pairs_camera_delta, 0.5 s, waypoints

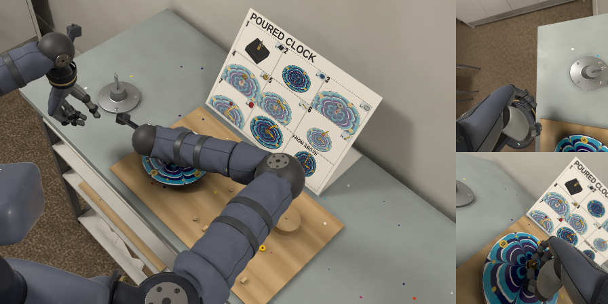R -127 11 1319, -5 56 82, 62 -63 47, 7, tips 17 31 106, 18 62 108, 7 45 63, -10 43 56, -22 42 51. L -337 -86 1239, 52 57 64, 85 -22 -49, 32, tips 15 -23 124, 24 -70 125, 6 -70 125, -10 -41 66, -22 -39 60. Base. Camera 1112, 6 -59 -80

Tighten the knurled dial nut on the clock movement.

R: position x=+0 y=+0 z=+0 rotation rx=-1.7 ry=+11.1 rz=+14.1 grip=-7 thumb thumb_x=+1 thumb_y=+5 thumb_z=-2 index index_x=+1 index_y=-6 index_z=-2 middle middle_x=+0 middle_y=+0 middle_z=+0 ring ring_x=+0 ring_y=+0 ring_z=+0 little little_x=+1 little_y=-1 little_z=+1 | L: position x=+0 y=-1 z=+0 grip=+1 thumb thumb_x=+0 thumb_y=+1 thumb_z=+0 index index_x=+0 index_y=+0 index_z=+0 middle middle_x=+0 middle_y=+0 middle_z=+0 ring ring_x=+0 ring_y=+0 ring_z=-1 little little_x=+1 little_y=+0 little_z=-1
